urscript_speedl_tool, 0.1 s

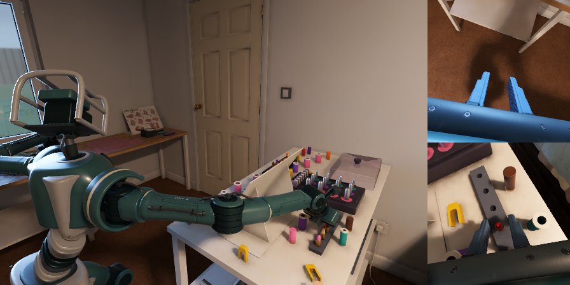R 400 552 734, 51 77 38, 60 0 -80, 33. L -919 464 1207, -41 86 29, 57 0 82, 33. Base. Camera 603, -1 30 96, 100 3 0

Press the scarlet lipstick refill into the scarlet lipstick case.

speedl(in_tool([-0.015, -0.003, 0.025, 0.00, 0.00, 0.00]), a=5) # right
rq_move(178) # right
speedl(in_tool([0.000, 0.000, 0.000, 0.00, 0.00, 0.00]), a=5) # left
rq_move(179) # left
set_base([0.000, 0.000, 0.00])
